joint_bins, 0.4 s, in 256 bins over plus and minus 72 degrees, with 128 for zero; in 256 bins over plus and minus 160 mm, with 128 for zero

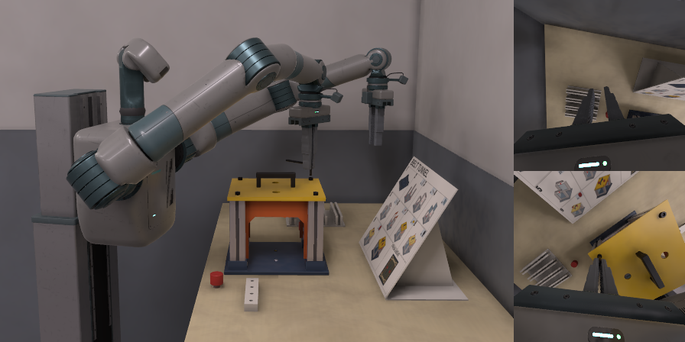R joints 130 -18 -104 70 -45 81 110, 473 251 248, -1 0 -100, -52 -86 0, 5. L joints 119 52 -100 62 99 -109 39, 645 541 278, 0 0 -100, 50 -87 0, 24. Torso joints 553. Base. Camera 720 -1487 580, -22 96 -20, 97 22 0

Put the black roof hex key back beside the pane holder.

133 133 137 143 127 128 117 0 128 128 128 128 128 128 128 47 128 128 128 128
